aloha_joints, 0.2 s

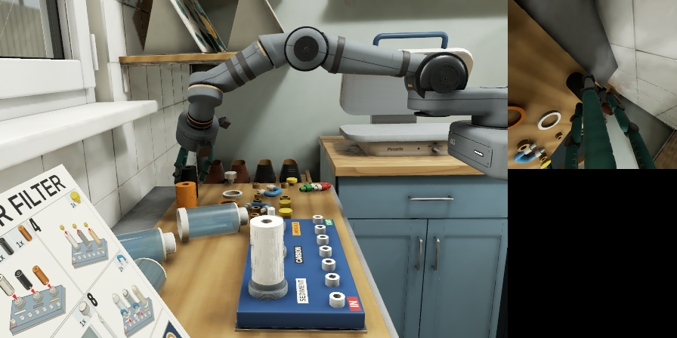R joints 1 -2 69 49 -60 59 -79, 811 -154 925, 31 -53 -79, 95 10 31, 68. Torso joints 793. Base. Camera 545 945 1207, 7 -97 -24, -100 -7 -3
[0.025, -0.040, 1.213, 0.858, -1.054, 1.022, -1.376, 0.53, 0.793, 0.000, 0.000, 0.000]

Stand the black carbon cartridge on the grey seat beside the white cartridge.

[0.025, -0.040, 1.213, 0.857, -1.054, 1.022, -1.377, 0.33, 0.793, 0.000, 0.000, 0.000]
